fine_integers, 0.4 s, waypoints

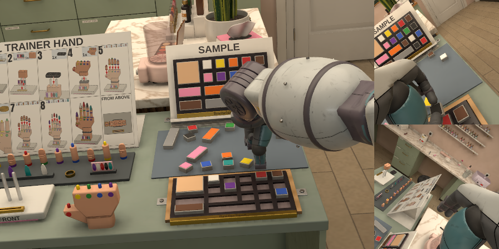R 647 -250 466, 0 0 -100, 100 0 0, 119, tips 21 -14 152, 30 130 154, 6 130 155. L 597 126 4, 0 0 -100, 5 100 0, 8, tips 24 -36 133, 26 -75 136, 9 -55 84. Camera 718 1156 628, 2 -89 -45, -100 2 -10
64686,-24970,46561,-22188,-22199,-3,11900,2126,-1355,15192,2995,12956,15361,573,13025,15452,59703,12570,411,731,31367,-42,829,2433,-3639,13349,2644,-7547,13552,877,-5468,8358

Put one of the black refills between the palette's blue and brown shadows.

64668,-24966,46595,-22196,-22205,10,11900,2124,-1353,15192,2996,12954,15362,572,13023,15453,56607,17360,-1228,-113,31438,38,0,2443,-3994,13219,2662,-7329,13430,878,-5473,8350
